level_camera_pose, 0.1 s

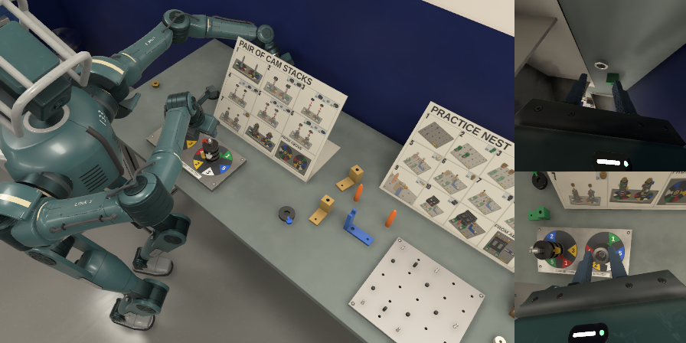R -150 884 795, 20 90 39, 89 0 -45, 29. L 105 978 1074, 42 71 -57, 81 0 59, 47. Base. Camera 1038, 0 81 59, 100 0 0
R463721449520590539589500455029 L526745519542571443581500559047 B500500500

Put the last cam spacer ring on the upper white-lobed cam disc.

R463721449520590539589500455018 L526747519542571443581500559047
